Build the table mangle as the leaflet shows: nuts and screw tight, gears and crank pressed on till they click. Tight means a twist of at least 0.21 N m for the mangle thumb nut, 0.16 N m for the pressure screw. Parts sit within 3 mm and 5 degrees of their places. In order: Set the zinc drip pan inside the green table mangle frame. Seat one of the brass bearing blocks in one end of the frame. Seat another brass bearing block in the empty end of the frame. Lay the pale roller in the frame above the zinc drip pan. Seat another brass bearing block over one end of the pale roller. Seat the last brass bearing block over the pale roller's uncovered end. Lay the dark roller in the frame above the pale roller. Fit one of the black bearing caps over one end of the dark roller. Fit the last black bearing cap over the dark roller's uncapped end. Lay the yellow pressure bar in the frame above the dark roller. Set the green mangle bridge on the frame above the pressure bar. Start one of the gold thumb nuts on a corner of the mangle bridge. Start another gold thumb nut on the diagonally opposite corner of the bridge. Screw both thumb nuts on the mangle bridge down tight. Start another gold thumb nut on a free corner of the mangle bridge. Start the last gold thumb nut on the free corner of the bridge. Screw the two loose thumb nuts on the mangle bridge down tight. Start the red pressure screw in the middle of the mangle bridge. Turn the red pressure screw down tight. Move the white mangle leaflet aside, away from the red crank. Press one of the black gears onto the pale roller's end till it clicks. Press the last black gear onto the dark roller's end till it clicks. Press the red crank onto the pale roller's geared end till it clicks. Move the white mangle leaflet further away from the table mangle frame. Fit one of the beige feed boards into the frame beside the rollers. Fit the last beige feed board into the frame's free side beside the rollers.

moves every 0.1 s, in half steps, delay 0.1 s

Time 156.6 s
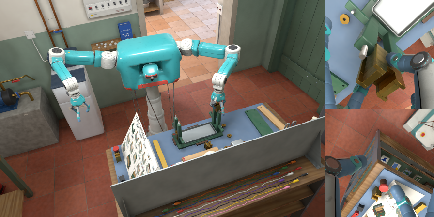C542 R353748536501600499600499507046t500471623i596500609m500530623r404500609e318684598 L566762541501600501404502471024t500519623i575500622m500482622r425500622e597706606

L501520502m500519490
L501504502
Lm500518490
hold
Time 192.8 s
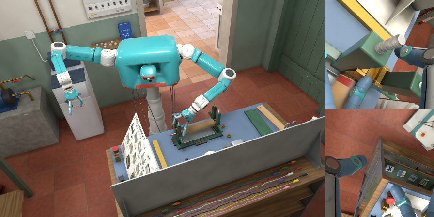C542 R339748552501600499600499492046t500471623i596500609m500530623r404500609e314684618 L501777521427564477439423481044t500533623i592500612m500475621r405500610e588739588

R529528424500480500500 L551444518508504470500m500488502
R532534410500478500500 L555414519509508448500m500505499
R527530421500480500500 L572418526502524438500m500511498
R521522444501486502500 L592440532493542439500
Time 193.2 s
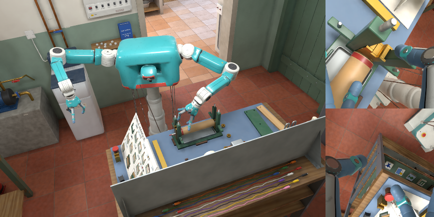C542 R344753537501600500600499504046t500471623i596500609m500530623r404500609e317687602 L511767525442580482423440480063t500533623i592500612m500457625r405500610e592725587

R514508474500492500500 L605456540492556446500m500506499
L607466541493562450500
L602470538497566455500
L595472535502564457500
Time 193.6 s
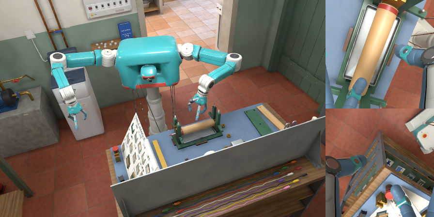C542 R347757529500600500599500511046t500471623i596500609m500530623r404500609e319690593 L534758532475597492404477516053t500533623i592500612m500467623r405500610e596710590

R500498500 L578478528505550466500
L556484521505536477500
L529490511502520489500
hold
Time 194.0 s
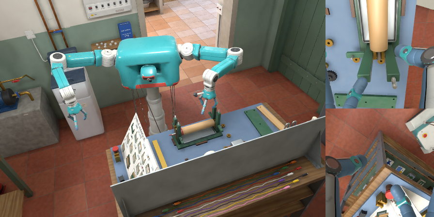C542 R347757529500600500599500511046t500471623i596500609m500530623r404500609e319690593 L551753538498600500414499551052t500533623i592500612m500467623r405500610e598704595

L501498502
hold
B500500501
B500500508
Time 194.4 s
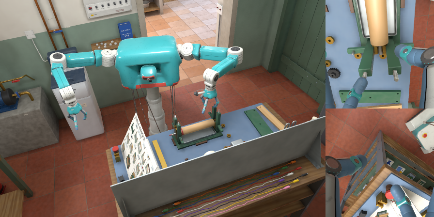C542 R347757529500600500599500511046t500471623i596500609m500530623r404500609e319690593 L553753539500600500416500554052t500533623i592500612m500467623r405500610e599703595

B500500521
B499500538
R503496501 B499501551
L503498503 B499503561
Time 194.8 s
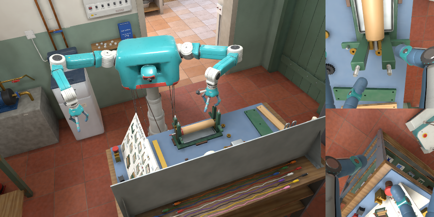C542 R352757523501600500599499517046t500471623i596500609m500530623r404500609e321690586 L557753544500600500413500549052t500533623i592500612m500467623r405500610e600704603

R503498497 B499504568
B498505573
B499508572
L499498503 B499510568
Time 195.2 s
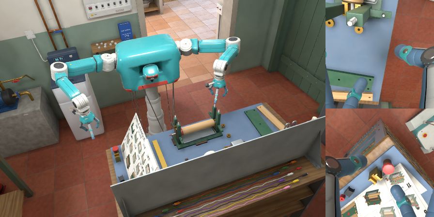C542 R374757505500600500594499535046t500471623i596500609m500530623r404500609e332690561 L571753565500600500405500532052t500533623i592500612m500467623r405500610e602703631

B499512560
L499498498 B498514550
B499516536
R496498501 B499517522
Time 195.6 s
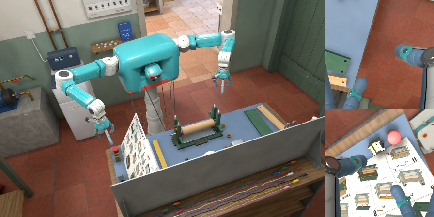C542 R397757492500600500586500551046t500471623i596500609m500530623r404500609e346690539 L580753586500600500401500514052t500533623i592500612m500467623r405500610e599703656

hold
R497498503 L498498501
hold
L498496501
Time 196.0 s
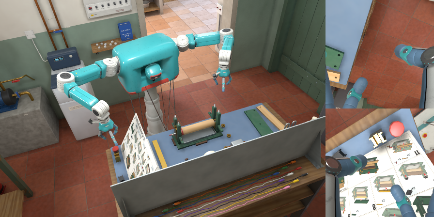C542 R401757490500600501584500554046t500471623i596500609m500530623r404500609e348690536 L581753590500600500401500511052t500533623i592500612m500467623r405500610e598703661

hold
L500498500
hold
hold
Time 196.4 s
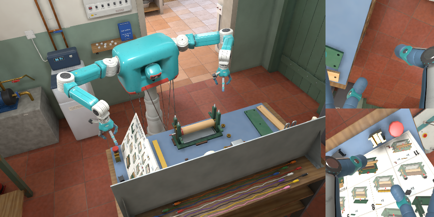C542 R401757490500600500584499554046t500471623i596500609m500530623r404500609e348690536 L581753591500600500401500511052t500533623i592500612m500467623r405500610e597704662

hold
hold
R502520499 B500500500
R502546499
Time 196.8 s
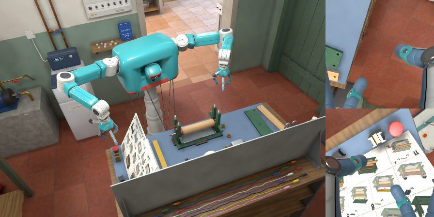C542 R401757490500600500584500554046t500471623i596500609m500530623r404500609e348690536 L581753591500600500401500511052t500533623i592500612m500467623r405500610e597704662

R503572501
R501590497 L497496499
R505598496
R504592499 L499498496
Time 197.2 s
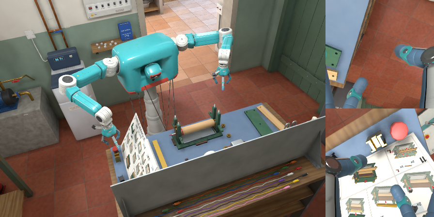C542 R403771490500600500583500555046t500471623i596500609m500530623r404500609e351695533 L581753592500600500401500510052t500533623i592500612m500467623r405500610e597704663

R501572502
R501548502
R502524499 L499498504
R502506499 L501498504
